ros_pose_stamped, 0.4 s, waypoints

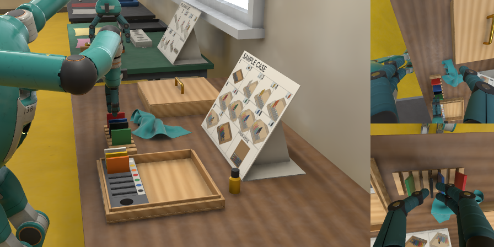R 409 -21 118, -1 9 -100, -23 97 9, 12, tips 0 -15 145, 12 15 147, -12 14 146. L 365 298 277, 1 0 -100, 100 0 1, 110, tips 0 64 146, 12 -63 146, -12 -63 146. Base. Camera 610 -1466 638, 1 93 -36, 100 -1 0
right_pose: {position: {x: 0.4093, y: -0.0213, z: 0.1183}, orientation: {x: -0.114, y: 0.992, z: 0.047, w: 0.001}}
right_gripper: {position: 0.0123}
right_thumb: {thumb_x: 0.0000, thumb_y: -0.0149, thumb_z: 0.1450}
right_index: {index_x: 0.0115, index_y: 0.0147, index_z: 0.1470}
right_middle: {middle_x: -0.0115, middle_y: 0.0143, middle_z: 0.1463}
left_pose: {position: {x: 0.3649, y: 0.2979, z: 0.2767}, orientation: {x: 0.709, y: 0.705, z: 0.001, w: 0.003}}
left_gripper: {position: 0.1098}
left_thumb: {thumb_x: 0.0000, thumb_y: 0.0644, thumb_z: 0.1455}
left_index: {index_x: 0.0115, index_y: -0.0625, index_z: 0.1464}
left_middle: {middle_x: -0.0115, middle_y: -0.0625, middle_z: 0.1464}
base: {forward: 0.0000, left: 0.0000, turn_left: 0.000}

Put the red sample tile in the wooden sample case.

right_pose: {position: {x: 0.3975, y: 0.0652, z: 0.1054}, orientation: {x: -0.114, y: 0.993, z: 0.035, w: -0.004}}
right_gripper: {position: 0.0125}
right_thumb: {thumb_x: 0.0000, thumb_y: -0.0150, thumb_z: 0.1450}
right_index: {index_x: 0.0115, index_y: 0.0140, index_z: 0.1469}
right_middle: {middle_x: -0.0115, middle_y: 0.0144, middle_z: 0.1462}
left_pose: {position: {x: 0.3650, y: 0.2979, z: 0.2768}, orientation: {x: 0.709, y: 0.705, z: 0.001, w: 0.004}}
left_gripper: {position: 0.1101}
left_thumb: {thumb_x: 0.0000, thumb_y: 0.0645, thumb_z: 0.1454}
left_index: {index_x: 0.0115, index_y: -0.0629, index_z: 0.1463}
left_middle: {middle_x: -0.0115, middle_y: -0.0629, middle_z: 0.1463}
